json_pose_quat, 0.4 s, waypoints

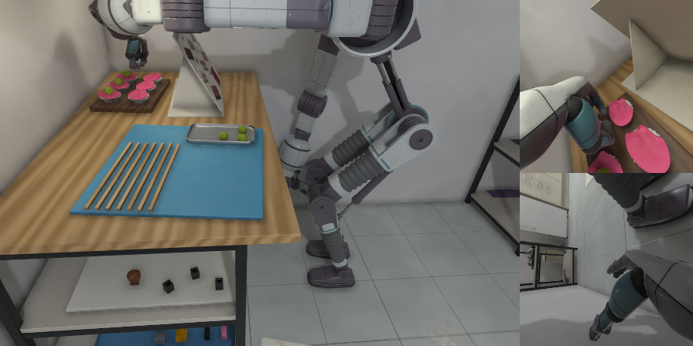R 6 -357 232, -80 -60 0, -47 62 -62, 119, tips 21 -14 152, 30 130 154, 6 130 155. L 847 -93 912, 0 -3 -100, 10 99 -3, 5, tips 24 -40 133, 26 -77 135, 9 -54 93. Base. Camera 333 1229 1306, 2 -84 -54, -100 -5 3
{"right": {"position": [0.006, -0.357, 0.232], "rotation": [0.561, -0.009, -0.705, 0.434], "gripper": 0.119, "thumb": [0.021, -0.014, 0.152], "index": [0.030, 0.130, 0.154], "middle": [0.006, 0.130, 0.155]}, "left": {"position": [0.847, -0.093, 0.912], "rotation": [0.001, 0.052, 0.999, -0.013], "gripper": 0.005, "thumb": [0.024, -0.040, 0.133], "index": [0.026, -0.077, 0.135], "middle": [0.009, -0.054, 0.093]}, "base": [0.000, 0.000, 0.000]}

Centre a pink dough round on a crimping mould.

{"right": {"position": [0.006, -0.358, 0.232], "rotation": [0.561, -0.010, -0.706, 0.433]}, "left": {"position": [0.815, -0.129, 0.859], "rotation": [-0.002, 0.131, 0.991, -0.014], "index": [0.026, -0.077, 0.136], "middle": [0.008, -0.054, 0.093]}}
